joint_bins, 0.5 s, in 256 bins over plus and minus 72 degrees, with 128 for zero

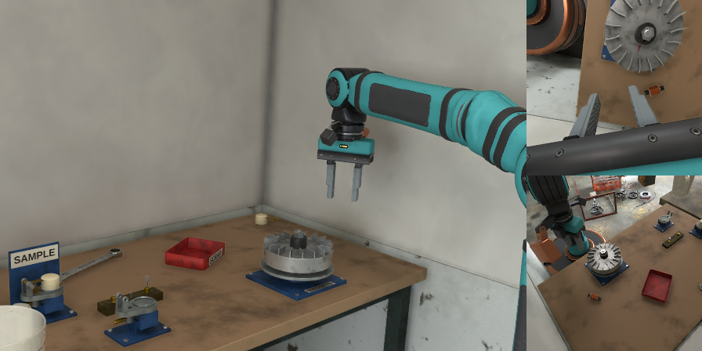R joints 39 -4 93 0 91 48, 490 -346 187, 0 0 -100, 100 6 0, 42. Camera 90 1046 559, 38 -90 -23, -92 -40 5

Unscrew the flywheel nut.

115 130 129 128 124 215 97
